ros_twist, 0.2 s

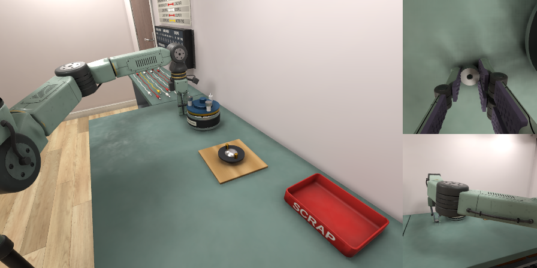R 818 186 20, 0 0 -100, -43 -90 0, 23. Base. Camera 319 -465 403, 58 61 -54, 71 -70 -4

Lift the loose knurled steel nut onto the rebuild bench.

twist: {linear: {x: 0.000, y: 0.000, z: 0.000}, angular: {x: 0.00, y: 0.01, z: -0.01}}
gripper: {position: 0.035}
cmd_vel: {linear: {x: 0.000, y: 0.000}, angular: {z: 0.00}}
